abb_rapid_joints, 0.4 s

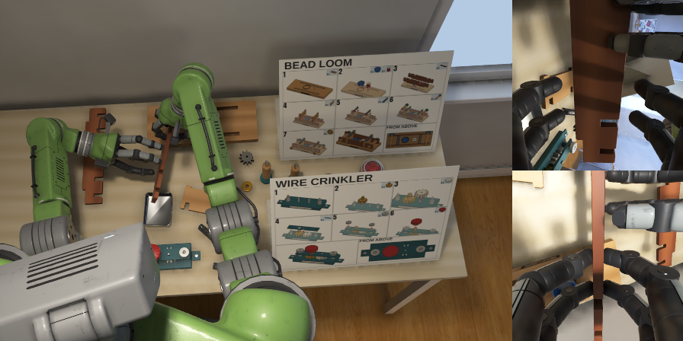R joints -23 38 4 70 67 -132 -13, 581 92 148, -1 33 -95, 0 95 33, 3, tips 19 -8 146, 18 10 146, -18 9 146, -18 -9 145. L joints 21 -2 63 19 115 -133 122, 505 123 135, 0 -94 -34, 0 -34 94, 69, tips 18 43 146, 18 -42 147, -18 -42 146, -18 42 146. Torso joints 747. Base. Camera -25 -194 1469, 37 4 -93, 12 -99 0
T_ROB_R: MoveAbsJ [-22.5,38.5,4.2,69.9,66.7,-132.1,-13.4], vmax, fine, tool0;
T_ROB_R: g_MoveTo 2.8;
T_ROB_R: Set_thumb [18.5,-8.5,146.0];
T_ROB_R: Set_index [18.4,10.4,145.7];
T_ROB_R: Set_middle [-18.4,9.5,146.0];
T_ROB_R: Set_ring [-18.4,-9.4,145.3];
T_ROB_L: MoveAbsJ [20.9,-2.1,62.8,18.5,115.1,-133.3,121.5], vmax, fine, tool0;
T_ROB_L: g_MoveTo 69.0;
T_ROB_L: Set_thumb [18.4,42.6,146.4];
T_ROB_L: Set_index [18.4,-42.4,146.8];
T_ROB_L: Set_middle [-18.4,-42.1,146.4];
T_ROB_L: Set_ring [-18.4,41.8,146.3];
Set_torso [747.1];
Set_base [0.0,0.0,0.0];

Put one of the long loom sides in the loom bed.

T_ROB_R: MoveAbsJ [-22.2,38.2,4.9,69.4,64.5,-131.9,-6.3], vmax, fine, tool0;
T_ROB_R: g_MoveTo 0.0;
T_ROB_R: Set_thumb [18.8,25.4,123.4];
T_ROB_R: Set_index [18.4,-33.5,110.8];
T_ROB_R: Set_middle [-18.4,-35.5,111.0];
T_ROB_R: Set_ring [-18.4,32.5,112.3];
T_ROB_L: MoveAbsJ [24.9,-0.7,66.7,16.5,113.2,-138.8,125.9], vmax, fine, tool0;
T_ROB_L: g_MoveTo 70.5;
T_ROB_L: Set_thumb [18.4,42.8,146.4];
T_ROB_L: Set_index [18.4,-42.8,146.9];
T_ROB_L: Set_middle [-18.4,-42.8,146.4];
T_ROB_L: Set_ring [-18.4,43.8,146.3];
Set_base [-0.1,-0.2,0.0];
